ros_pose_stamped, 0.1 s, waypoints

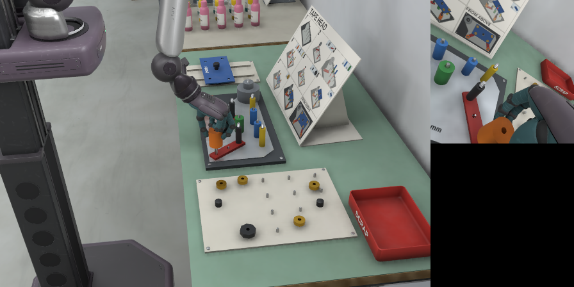R 424 -48 89, 0 0 -100, 99 -16 0, 30, tips 15 23 124, 24 68 125, 6 68 125, -10 43 56, -22 42 51. Base. Camera 330 -1174 845, 7 82 -57, 99 -11 -3
pose: {position: {x: 0.4242, y: -0.0484, z: 0.0892}, orientation: {x: 0.763, y: 0.646, z: 0.000, w: 0.001}}
gripper: {position: 0.0305}
thumb: {thumb_x: 0.0151, thumb_y: 0.0227, thumb_z: 0.1243}
index: {index_x: 0.0240, index_y: 0.0680, index_z: 0.1254}
middle: {middle_x: 0.0063, middle_y: 0.0682, middle_z: 0.1253}
ring: {ring_x: -0.0100, ring_y: 0.0429, ring_z: 0.0561}
little: {little_x: -0.0218, little_y: 0.0419, little_z: 0.0510}
base: {forward: 0.0000, left: 0.0000, turn_left: 0.000}

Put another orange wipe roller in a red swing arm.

pose: {position: {x: 0.4242, y: -0.0482, z: 0.0697}, orientation: {x: 0.765, y: 0.644, z: -0.003, w: -0.001}}
gripper: {position: 0.0165}
thumb: {thumb_x: 0.0160, thumb_y: 0.0327, thumb_z: 0.1223}
index: {index_x: 0.0236, index_y: 0.0632, index_z: 0.1243}
middle: {middle_x: 0.0062, middle_y: 0.0644, middle_z: 0.1245}
ring: {ring_x: -0.0101, ring_y: 0.0432, ring_z: 0.0560}
little: {little_x: -0.0215, little_y: 0.0419, little_z: 0.0509}
base: {forward: 0.0001, left: 0.0000, turn_left: 0.000}
